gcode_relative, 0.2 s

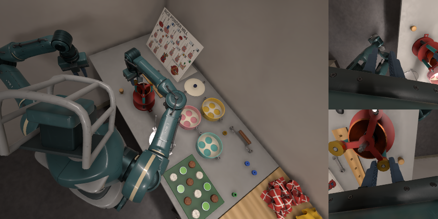R 469 92 187, 0 0 -100, -91 41 0, 26. L 301 281 312, 0 0 -100, 71 -70 0, 25. Base. Camera 9 -249 1020, 42 13 -90, 46 -88 9

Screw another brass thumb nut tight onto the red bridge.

T1 G91 G1 X1.0 Y-0.6 Z0.0 A0.1 B-0.3 C-22.4 S17.1
